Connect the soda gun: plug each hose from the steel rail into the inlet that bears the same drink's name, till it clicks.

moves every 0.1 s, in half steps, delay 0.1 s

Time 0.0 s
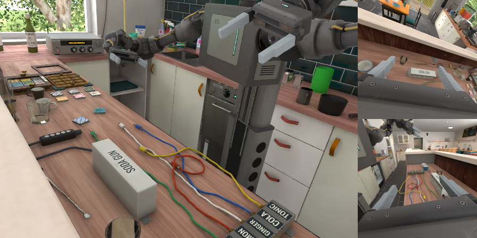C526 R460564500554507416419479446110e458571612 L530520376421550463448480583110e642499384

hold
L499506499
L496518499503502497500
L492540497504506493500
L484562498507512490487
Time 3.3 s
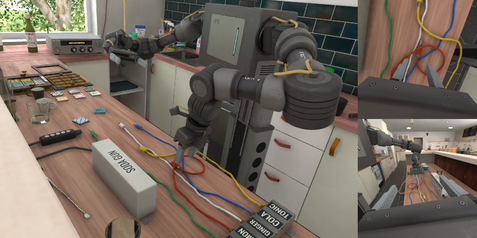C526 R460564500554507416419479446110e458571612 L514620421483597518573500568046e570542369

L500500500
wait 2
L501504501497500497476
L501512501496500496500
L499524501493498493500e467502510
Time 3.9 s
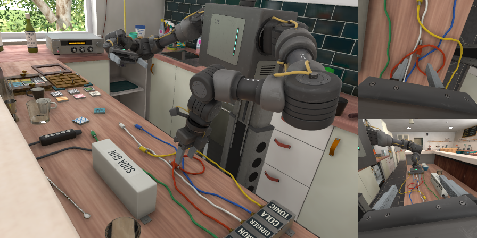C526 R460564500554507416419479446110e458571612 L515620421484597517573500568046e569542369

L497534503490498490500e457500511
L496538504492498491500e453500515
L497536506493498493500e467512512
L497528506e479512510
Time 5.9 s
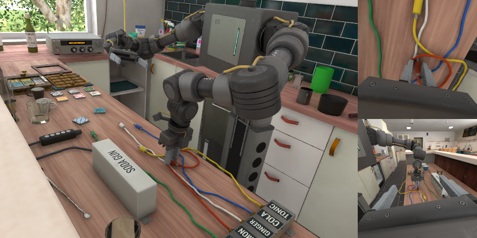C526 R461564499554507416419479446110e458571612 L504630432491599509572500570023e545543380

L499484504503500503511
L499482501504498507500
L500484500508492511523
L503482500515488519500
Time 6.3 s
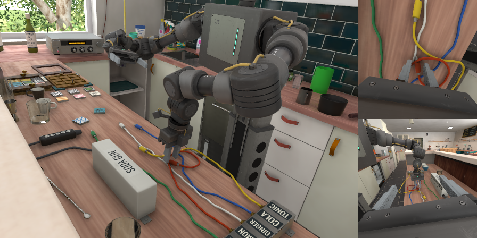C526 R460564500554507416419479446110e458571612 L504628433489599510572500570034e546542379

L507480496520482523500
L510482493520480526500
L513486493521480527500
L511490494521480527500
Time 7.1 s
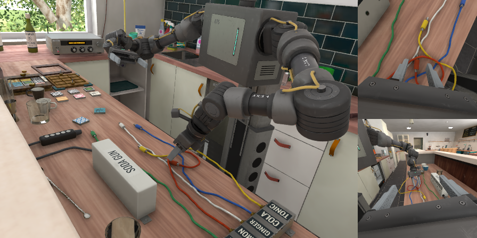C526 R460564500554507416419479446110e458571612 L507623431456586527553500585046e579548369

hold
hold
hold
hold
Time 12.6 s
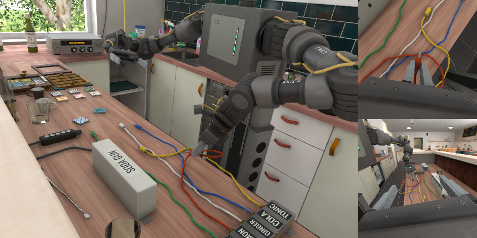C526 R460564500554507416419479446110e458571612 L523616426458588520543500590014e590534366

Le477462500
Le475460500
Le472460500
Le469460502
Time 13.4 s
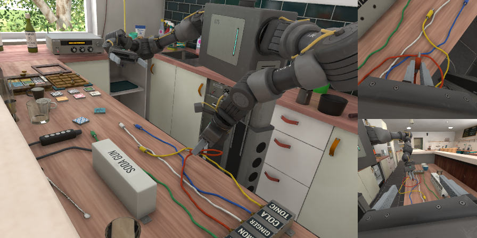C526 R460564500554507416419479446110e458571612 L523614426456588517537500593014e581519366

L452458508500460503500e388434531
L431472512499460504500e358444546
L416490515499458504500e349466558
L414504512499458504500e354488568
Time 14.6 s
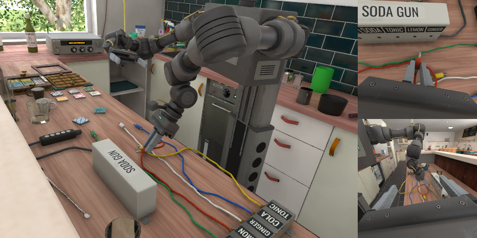C526 R460564500554507416419479446110e458571612 L481618426452584475456501590014e523519394

L473522478499464504500e473532532
L483514486499472501500
L489508489500484500500
L492504489500492500500
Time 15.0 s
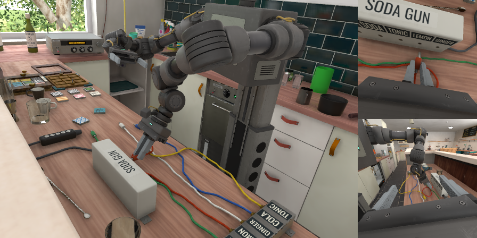C526 R460564500554507416419479446110e458571612 L476622423457583465437501578014e518526400

hold
hold
hold
hold
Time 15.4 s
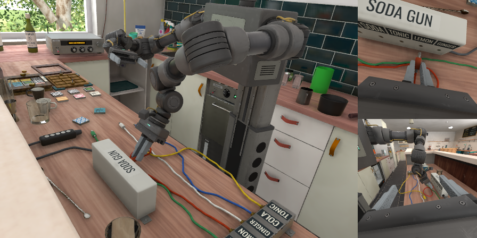C526 R460564500554507416419479446110e458571612 L475623421458583464436501577014e518527400

L490498493499500504500
L483498483
L480500480499498504500
L485500484
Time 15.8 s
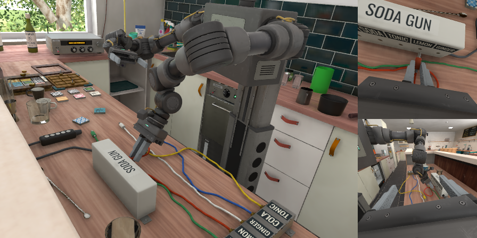C526 R460564500554507416419479446110e458571612 L473622419456582463436500577014e518527399

L483500486499500501500
L480498486499500501500
L476498481497500503500
L471498476497500506500
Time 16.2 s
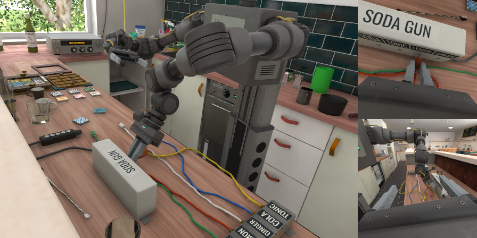C526 R461564500554507416419479446110e458571612 L471622417456582463435500576014e520527398

L468500473496500507500
L468500473494500508500
L466500471
hold
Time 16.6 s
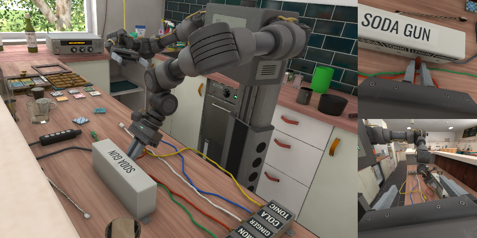C526 R462564501554507416419479446110e458571612 L470622416456582463436500577014e521527397

L473500478496498507500
L486498489497498503500
L489498489
hold
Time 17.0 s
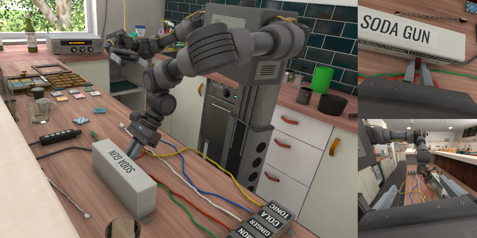C526 R461564500554507416419479446110e458571612 L469622416457582463435500576014e520527397

hold
L496498496499500504500
L501498501500500503500
hold
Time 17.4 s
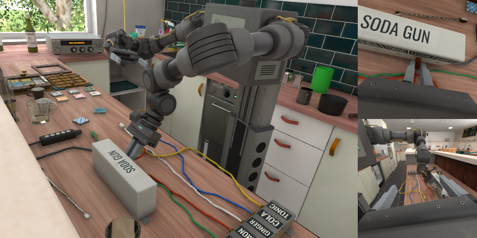C526 R460564500554507416419479446110e458571612 L469622416456582463435500576014e520527397

L503498503
hold
hold
hold
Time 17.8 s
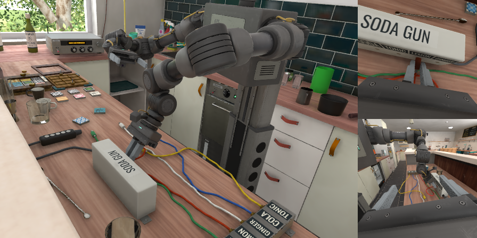C526 R460564500554507416419479446110e458571612 L469622416456582463435500576014e520527397

L503498503500500500514
hold
hold
hold
L501498501500504500500
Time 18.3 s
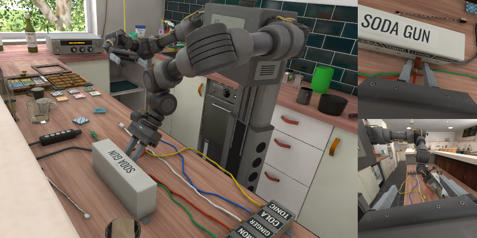C526 R460564500554507416419479446110e458571612 L469622416456582463435500576028e520527397

L501496501500512500500e510488490
L504490507500524500500
L508482514500534500500
L512474521500540500504
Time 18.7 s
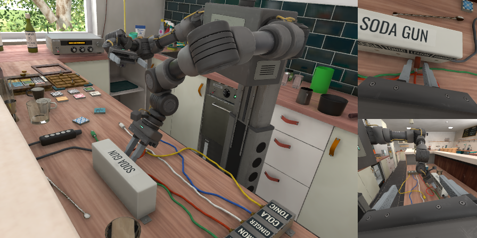C526 R460564500554507416419479446110e458570612 L469621417453582466441500581028e522525395

L515468524500544500500
L515466530500544500507
L517468534500544500500
L515470538500542500504
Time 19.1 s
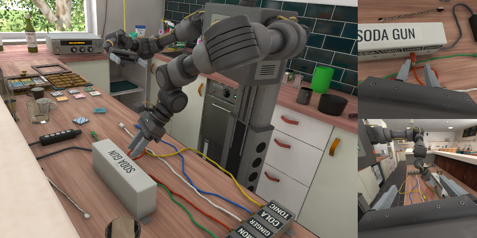C526 R460564500554507416419479446110e458570612 L472616421446582481467500594035e531521387

L516472540500544500500
L515476544500544500503
L515480547500544500500e527494482
L515488550501544499504e520500486
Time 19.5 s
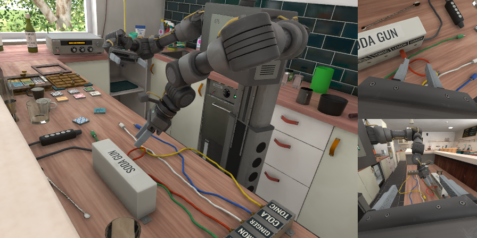C526 R460564500554507416419479446110e458570612 L475610429442582497496501600042e538519382

L512496550501542499500e519502490
L511506551501544501500e509514492
L508516548501544501500e510524493
L509528541500544500500
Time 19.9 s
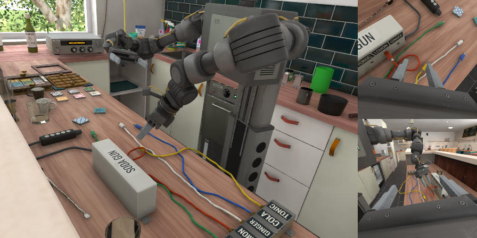C526 R460564500554507416419479446110e458571612 L478609439444582514525500597046e541520380

L507534533500542500500
L504538524500542500500
L504540518500544500500
L504534510500540500500
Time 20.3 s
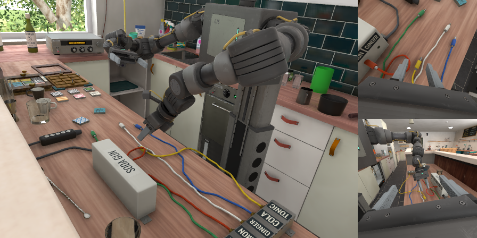C526 R460564500554507416419479446110e458571612 L479615446451582529552501586046e542526379

L503524506500530500500
L503516503500520500500
L503512503
L501508501
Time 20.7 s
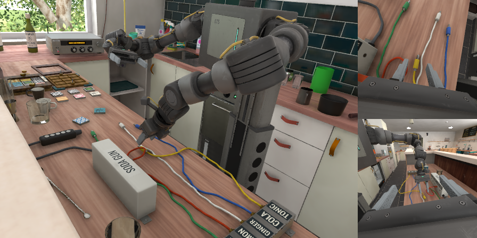C526 R460564500554507416419479446110e458571612 L480621448458582539569501572046e542530379

L500504500
hold
hold
L497508500507500493476
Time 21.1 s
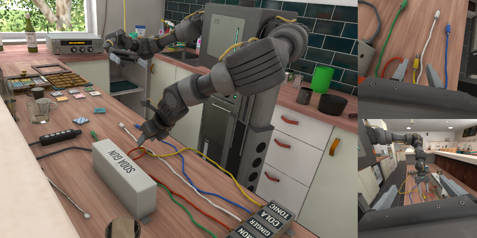C526 R460564500554507416419479446110e458571612 L480622448459582540570501571046e542531379

L493520501513500487500
L491532503517500483500e486520511
L493538504516498485500e484524513
L496534504510498490500
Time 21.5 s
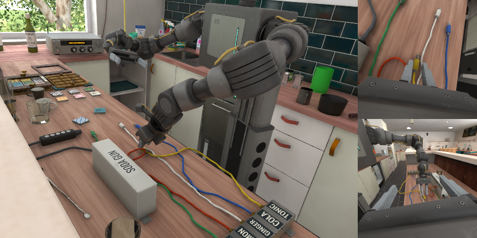C526 R460564500554507416419479446110e458570612 L478626448466581547570489571022e540533380

L500524503504500496500
L501510501
L501504501
hold
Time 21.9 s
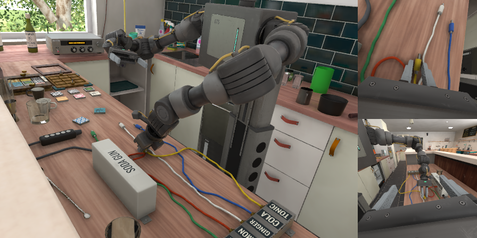C526 R460564500554507416419479446110e458571612 L478631449468581550569484570022e539536382

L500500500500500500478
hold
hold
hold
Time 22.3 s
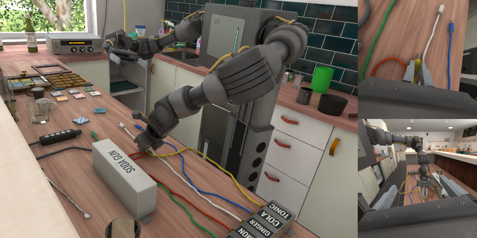C526 R460564500554507416419479446110e458571612 L478631449468581550569484570014e539536382

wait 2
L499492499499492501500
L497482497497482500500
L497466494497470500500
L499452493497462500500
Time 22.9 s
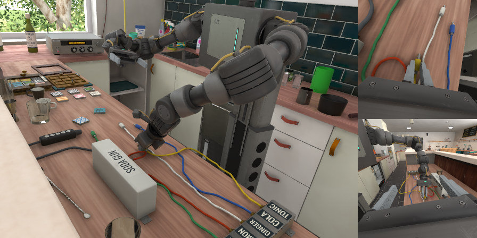C526 R460564500554507416419479446110e458571612 L478629448465581547565485574014e540536381

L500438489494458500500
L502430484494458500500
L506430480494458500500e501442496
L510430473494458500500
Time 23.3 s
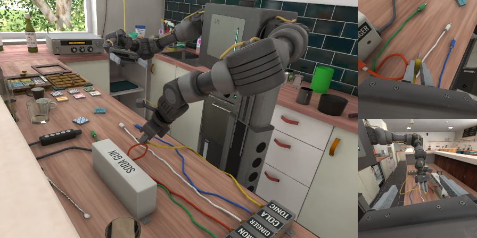C526 R460564500554507416419479446110e458571612 L478618446455582534543487589016e542529379

L516436465494458500500
L520444455494456500500
L526462444494456500500
L528482434494456500500
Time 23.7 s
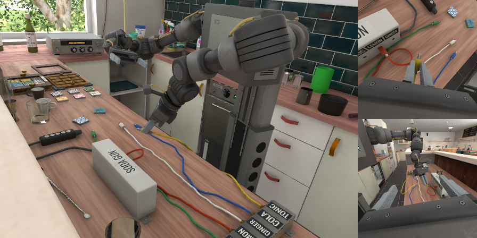C526 R460564500554507416419479446110e458571612 L481605440447583516516491598014e544518378

L525506428496456499500e509482497
L521524430496458499500e500496500
L514540434494458500500
L506552441494456500500e477534511
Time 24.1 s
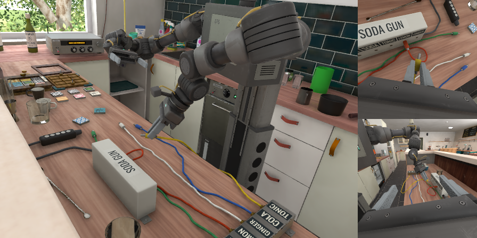C526 R460564500554507416419479446110e458571612 L486605426445583498486494599014e546514378

L498556449494456500500e466550517
L492558455494456500500e453548526
L489550463494458500500
L490542473494458500500
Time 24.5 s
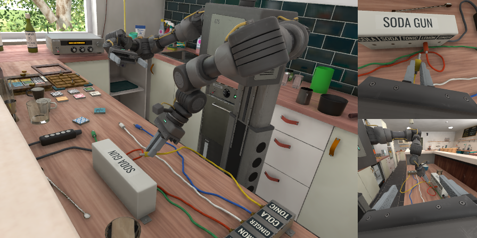C526 R460564500554507416419479446110e458571612 L486615416448583479458497591014e540522380

L492528483494464500500
L493518490494474500500
L493508493497486500500
L494502491500494500500
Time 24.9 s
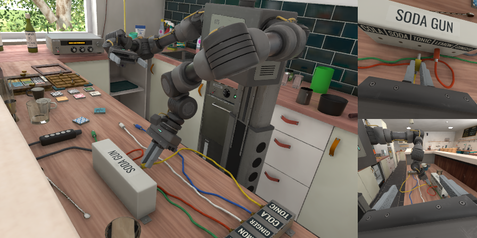C526 R460564500554507416419479446110e458571612 L484622412455582465438500578014e529526389

hold
hold
hold
hold
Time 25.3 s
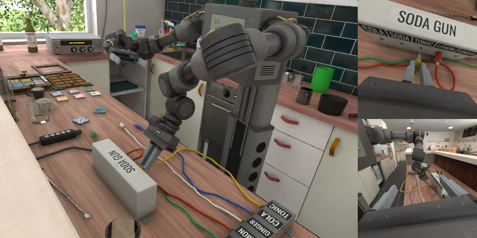C526 R460564500554507416419479446110e458571612 L483622410456582463436500577014e528526389

hold
L500500500
L499502499503498494500
L497502497511494486500
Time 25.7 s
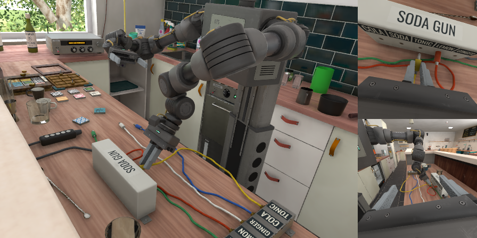C526 R460564500554507416419479446110e458571612 L483622410456582463436500577014e528526389

L490500496514494483500
L485498490
L485498487
L485498487
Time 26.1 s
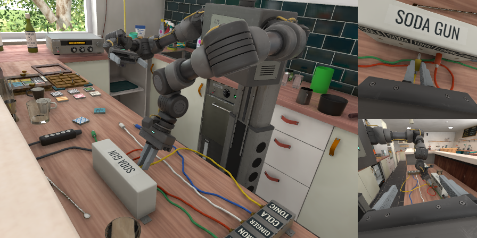C526 R460564500554507416419479446110e458571612 L481622409464588468434500575014e530524388

L485498487
L482500484
L479500481499500501500
L473500478497500506500
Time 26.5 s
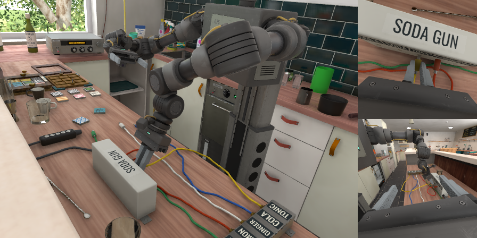C526 R460564500554507416419479446110e458571612 L479622407465588468434500575014e530524387

L471500476496500507500e500498500
L469500474
L466500471494498508500
L471500476
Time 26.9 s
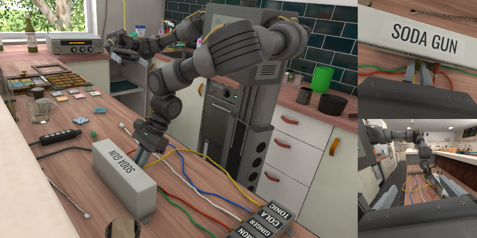C526 R461564500554507416419479446110e458571612 L477622405464588468434500575014e531524387

L475500480494498508500
L483500486496498504500
L492500491497498503500
L500500500
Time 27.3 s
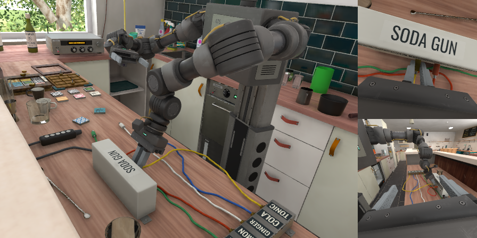C526 R461564500554507416419479446110e458571612 L477622405465588469434500575014e531524387

L503500503500500503500
hold
hold
L501500501500500500515
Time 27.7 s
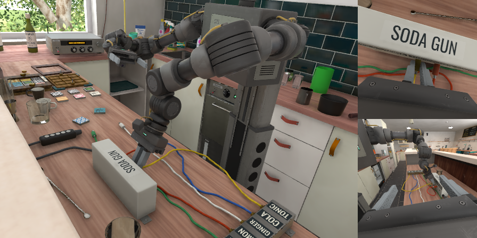C526 R460564500554507416419479446110e458571612 L477622405464588468434500575014e530524387

hold
hold
hold
L501498501
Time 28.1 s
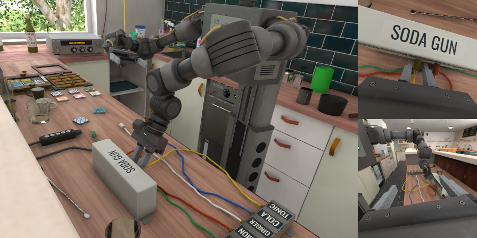C526 R460564500554507416419479446110e458571612 L477622405464588468434500575029e531524387

L501494504500506500500
L503488509501516501500
L503478520500528503500
L500468531501536504503
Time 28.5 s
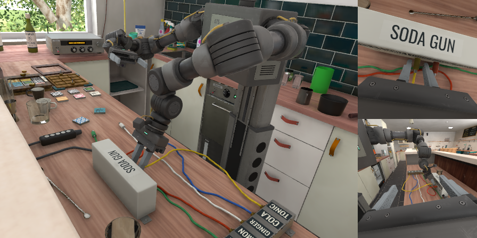C526 R460564500554507416419479446110e458571612 L477621406463588470437500578029e532523386

L488462545501540504500
L477462553501542504507e509478494
L467468560501542504500e496478504
L458474563501542504503e493486507
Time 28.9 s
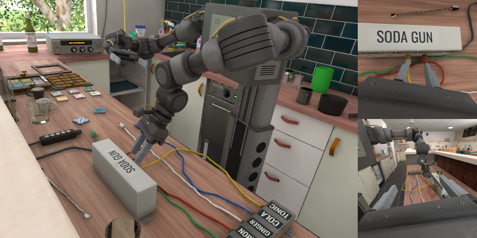C526 R460564500554507416419479446110e458571612 L475615414454587481459498591036e536520383

L454478562501542504500
L453484560501540504504
L453488557501540504500
L451490559501542504503
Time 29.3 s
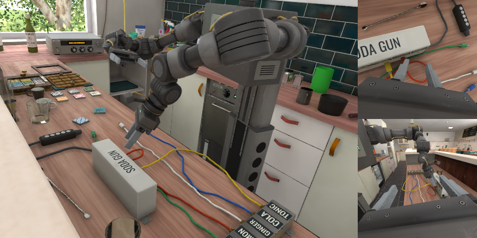C526 R460564500554507416419479446110e458571612 L466610426449586496487497599043e533518385

L448492559501542504500
L448496559501542504500
L448498556501542504500e473506524
L448500556501542504500e467506529
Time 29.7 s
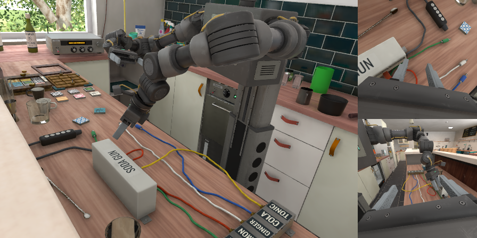C526 R460564500554507416419479446110e458571612 L456609438448584511515496599046e529520389

L448500553501540504500e469504531
L450502555501540504500
L450506555501540504500
L448508553501542504500
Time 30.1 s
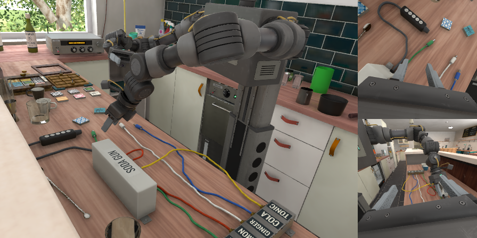C526 R460564500554507416419479446110e458571612 L446609448451583526542496591046e522521395

L450512552501542504500
L451516550501540504500
L453522549501540504500
L454528548501540504500
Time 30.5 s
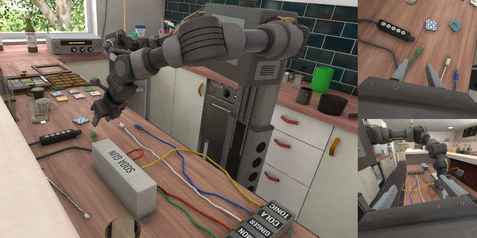C526 R460564500554507416419479446110e458571612 L436611459458582540566497575046e514525405

L463536539501540504500
L471538531501540504500
L484534518501534504500
L493524510500524503500
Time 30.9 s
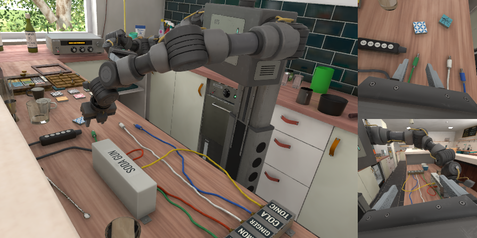C526 R460564500554507416419479446110e458571612 L428618467469580551584498554046e506532418

L500518503500512503500
L501514501
L501508499
hold
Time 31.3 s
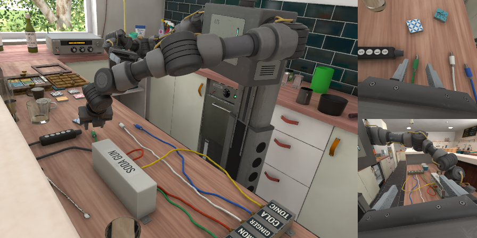C526 R460564500554507416419479446110e458571612 L428622468474580554590500544046e505536423

hold
L499508501500500500476
L496520504
L494534506
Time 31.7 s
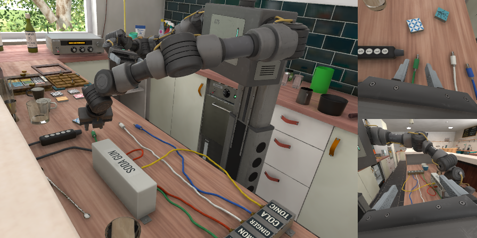C526 R460564500554507416419479446110e458571612 L427623468473580554590500544035e505537423

L496540507
L497534503
L499522501
L500510500
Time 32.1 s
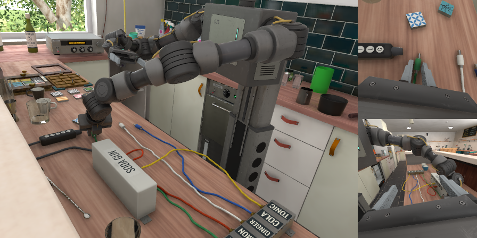C526 R460564500554507416419479446110e458571612 L426630469474580554590500544022e504543428

hold
hold
L500500500500500500478
hold
hold
